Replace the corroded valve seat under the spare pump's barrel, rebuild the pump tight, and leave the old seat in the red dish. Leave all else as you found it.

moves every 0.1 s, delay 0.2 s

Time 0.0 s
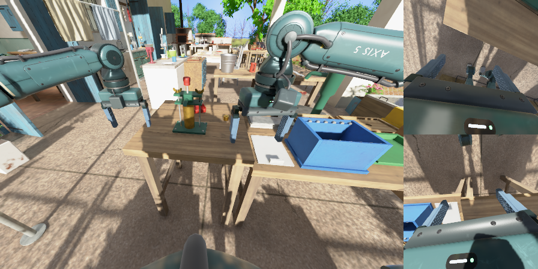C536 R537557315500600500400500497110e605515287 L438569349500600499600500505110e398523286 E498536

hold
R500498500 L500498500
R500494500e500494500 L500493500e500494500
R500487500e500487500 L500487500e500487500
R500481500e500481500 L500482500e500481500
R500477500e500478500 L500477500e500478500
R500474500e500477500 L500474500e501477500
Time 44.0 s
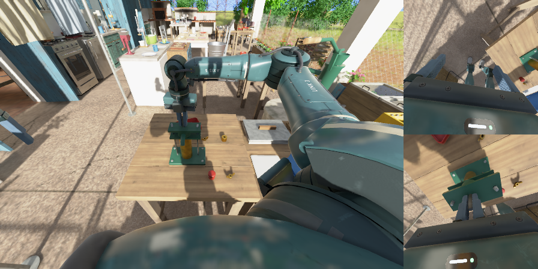C544 R483589354500600500599500485009e556531339 L380565296501600499581500558110e381519221 E465543

R500470500
R500467500
R500467500e499484497
R500467500
R500463500
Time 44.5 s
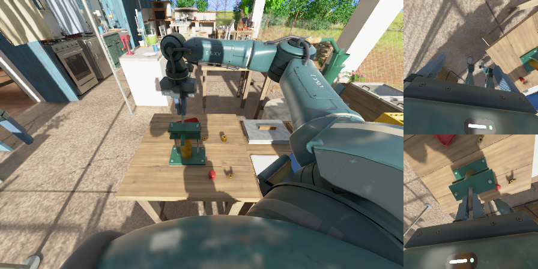C543 R483575354500600500599500485010e556526338 L380565296501600499581500558110e381519221 E465543

R500461499
R499460499
R499463498
R497471493
R494479487
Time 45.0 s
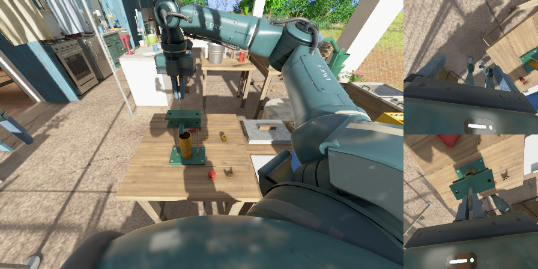C544 R483557354500600500599500484009e554519336 L380565296501600499581500558110e381519221 E465543

R489487481
R484493477
R477501473
R472509473
R469518477e474501500
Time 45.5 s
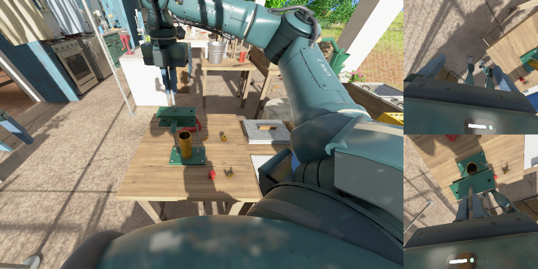C544 R477551345500600501599501484009e550514335 L380565296501600499581500558110e381519221 E465543

R466525483e471504500
R464530490e467509500
R464532497e466513499
R466534505e466516498
R468534510e468518497
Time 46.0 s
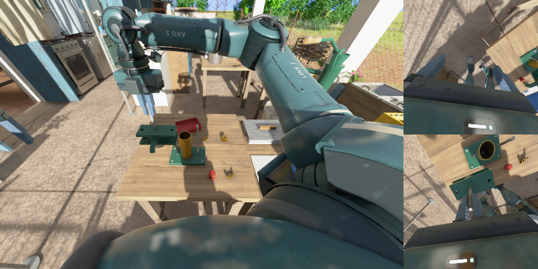C544 R458566336499600501599501485009e535517336 L380565296501600499581500558110e381519221 E465543

R471534515e469520496
R473535518e471520494
R478535519e473520493
R482534518e476522493
R487531514e481518493
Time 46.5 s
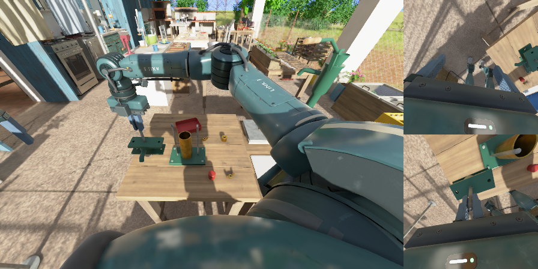C544 R442587343499600501599501485009e518528334 L380565296501600499581500558110e381519221 E465543

R492527510e487513494
R497521506
R500516503
R500510500499500500500
R500504499
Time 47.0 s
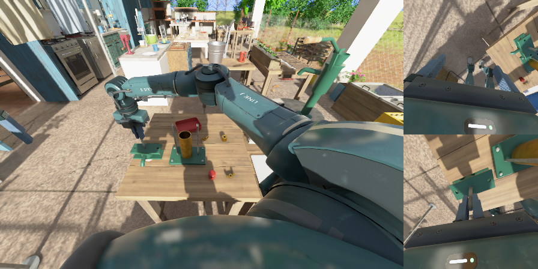C544 R436604349500600501599501485009e509538330 L380564296501600499581500558110e382519221 E465543

hold
R501499500
R501499500
hold
R500496500500500500500
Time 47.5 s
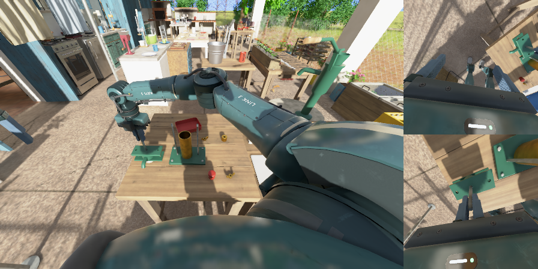C544 R436607350500600500599500485009e508540330 L380564296501600499581500558110e381519221 E465543

hold
hold
hold
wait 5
R500500499500500500540
R501502499500500500540
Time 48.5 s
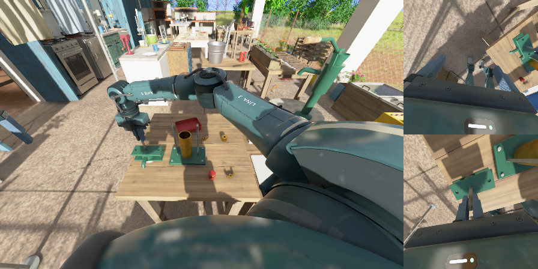C544 R436607349500600500599500485009e508540330 L380564296501600499581500558110e381519221 E465543

R502504499500500500540
R501504500500500500540
R500502500500500500540
R500501500500500500533
hold
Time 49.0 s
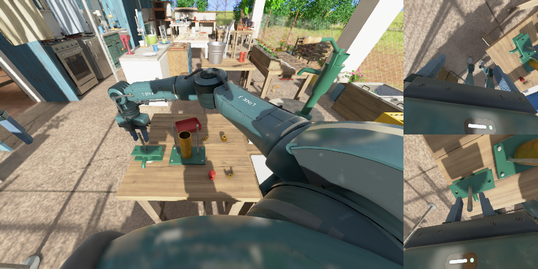C544 R436607350499600500599501485043e508540330 L380564296501600499581500558110e381519221 E465543

R500500500
hold
hold
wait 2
R500495500
R500487500
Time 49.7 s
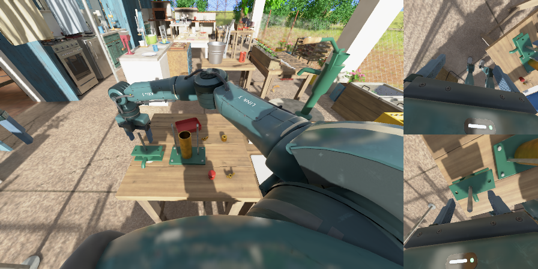C543 R436607350499600500599501485076e508540331 L380564296501600499581500558110e381519221 E465543

R501474500500501500500
R501460500500503500500
R506453502500506500500
R515453506500510500500
R527463511500512500500
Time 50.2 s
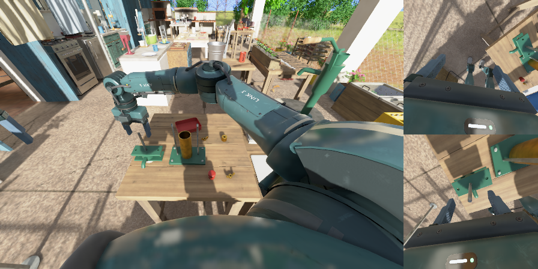C544 R436596350499600500598501483076e509535331 L380564296501600499581500558110e381519221 E465543

R538477514500514499500
R546492514499515499500
R549503512499515500500
R549513508500515500500
R546521504500516500500
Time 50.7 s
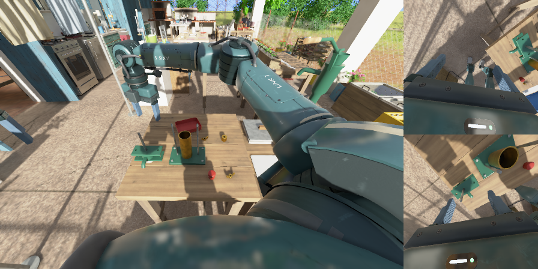C543 R453580355500600501592501460076e525526336 L380564296501600499581500558110e381519221 E465543

R543527500499515499500
R540533496499514499500
R531536494500512500500
R519539494500510500500e516513500
R509534496500507500500e507509500
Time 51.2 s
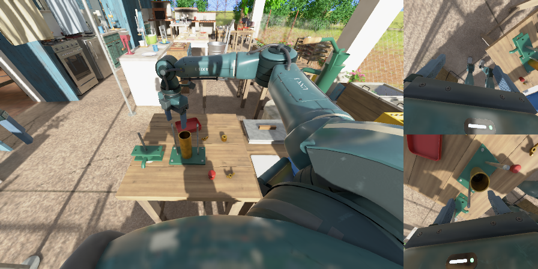C543 R477592356499600500577501436076e550530339 L380564296501600499581500558110e381519221 E465543

R503524498
R501513500
R500505500
hold
hold
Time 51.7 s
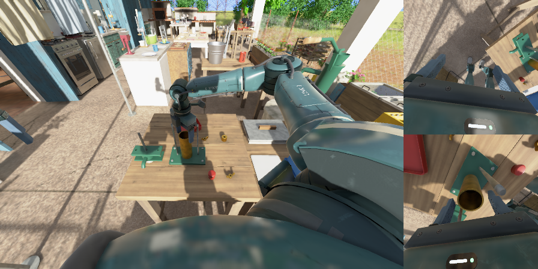C543 R483608355499600501569501428076e555535339 L380564296501600499581500558110e381519221 E465543

hold
R500500500500500500460
R500500500500500500460
R500500500500500500460
R500500500500500500460
R500500500500500500460
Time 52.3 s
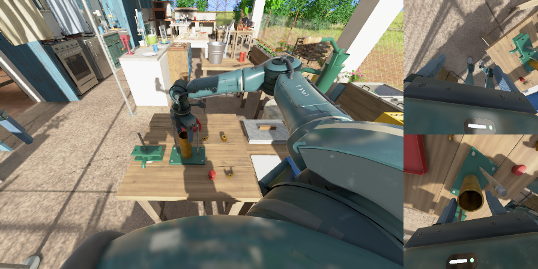C543 R483608354499600501569501428061e554536339 L380564296501600499581500558110e381519221 E465543

R500500500500500500490
R500499500500500500490
R500492500500500500490
R500483500
R500472500
R500465500
R500463499
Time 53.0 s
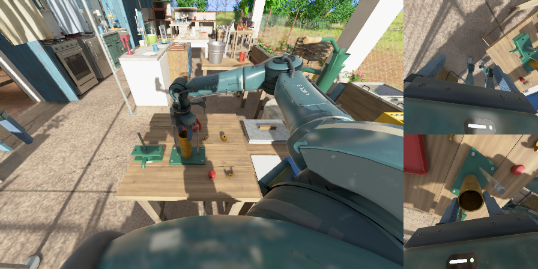C544 R483605354499600500569500428057e555534339 L380564296501600499581500558110e381519221 E465543

R501466497
R506475487
R512484477
R522496470
R530506468
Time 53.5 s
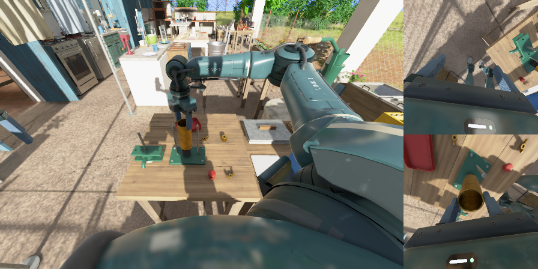C544 R484589352499600501569501428057e558528338 L380564296501600499581500558110e381519221 E465543

R538513472e537506489
R542515480e539509486
R545516491e542511482
R546517500
R543519509
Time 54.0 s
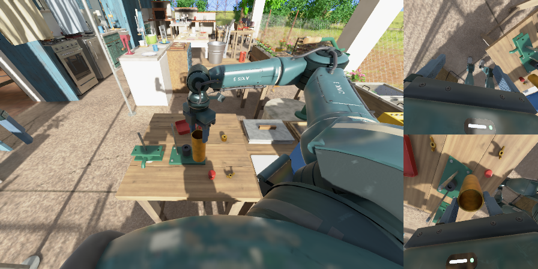C544 R501593337499600501569501428057e576531333 L380564296501600499581500558110e381519221 E465543

R538521514
R526524513
R514524509
R505519503
R501512500
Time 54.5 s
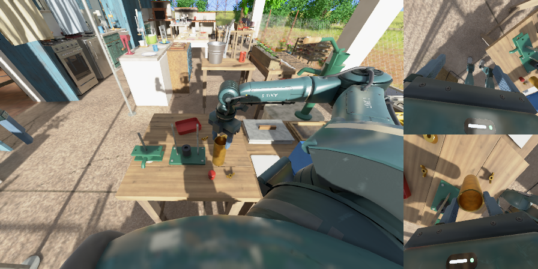C544 R522605341499600500569501428057e594538322 L380564296501600499581500558110e381519221 E465543

R500505500
hold
hold
R500498500
hold
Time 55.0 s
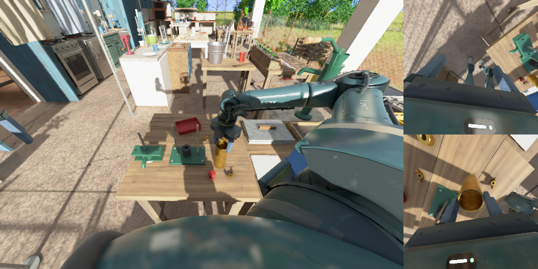C543 R524611342499600500570501428057e594539323 L380564296501600499581500558110e381519221 E465543

hold
hold
R500500500500500500515
hold
hold
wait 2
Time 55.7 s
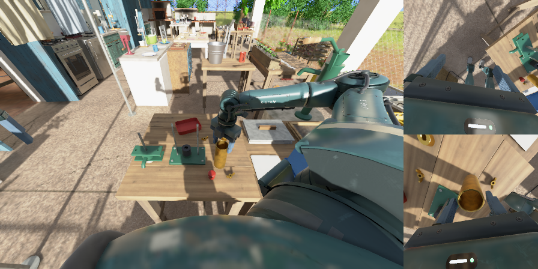C543 R524611343499600500570501428071e594539323 L380564296501600499581500558110e381519221 E465543

R500495500
R500487499
R497477499503497498500
R493471499508492496500
R482476498511489495500
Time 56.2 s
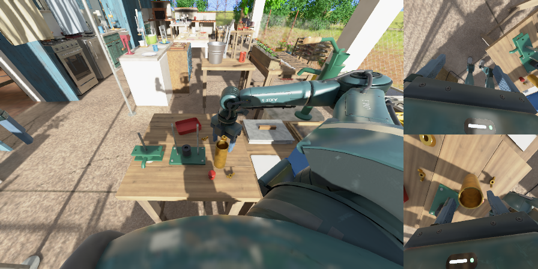C543 R523607342499600501570501428072e595539322 L380564296501600499581500558110e381519221 E465543

R471488496513487494500
R463500496516484493500
R460511497518482492500e447493527
R460520500519481492500e442496525
R463525504519481492500
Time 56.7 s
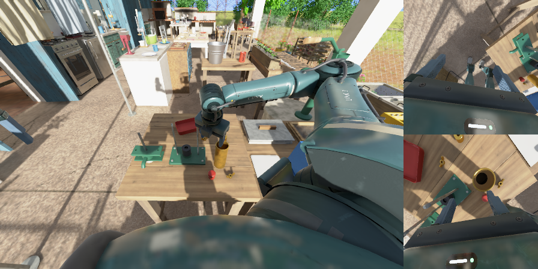C543 R510600341507596526586507449072e582535330 L380564296501600499581500558110e381519221 E465543

R466530507519481492500
R468533510519482492500
R471531512516484494500
R476529512514486494500
R482521510510490496500e473512499
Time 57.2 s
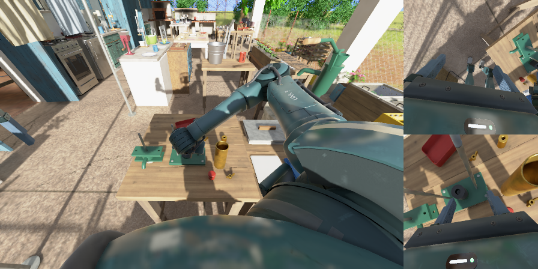C543 R490616344506579561599505484072e551540340 L380565296501600499581500558110e381520221 E465543

R488512506506494498500e482504499
R494504502503497499500e491502499
hold
hold
hold
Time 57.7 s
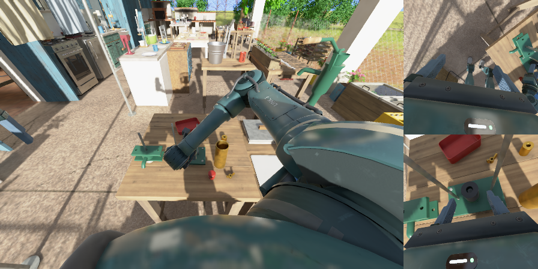C543 R483623348501570571600500499072e537545340 L380564296501600499581500558110e381520221 E465543

R500501500499500500483
hold
R500500500500500500500
hold
hold
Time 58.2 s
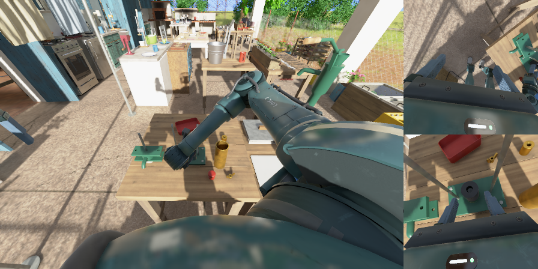C543 R483624348501571571600500499057e537545340 L380565296501600499581500558110e381520221 E465543

R500504503
R500510507
R501515513
R500518517500499500500
R500516515
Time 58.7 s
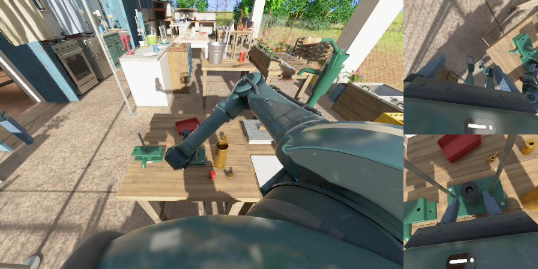C543 R483627350501570571600500499055e537546339 L380565296501600499581500558110e381520221 E465543

R500511511
R500505506
hold
hold
R500500499500500500460
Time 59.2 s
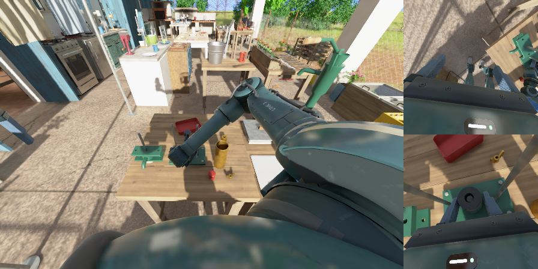C543 R483633356500570571600500499055e538549339 L380565296501600499581500558110e381520221 E465543

R500500500500500500460
R500500500500500500460
R500500500500500500490
R500499500500500500490
R500494500500500500490
R500488500
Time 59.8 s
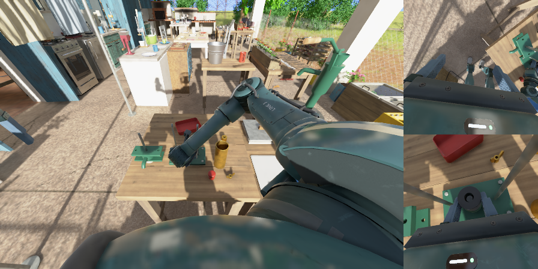C543 R483633356500570571600500500044e538549339 L380565296501600499581500558110e381520221 E465543

R500482500e502488501
R500478500e503486501
R499480497e503488501
R499484492e502491501
R495490480e490498499
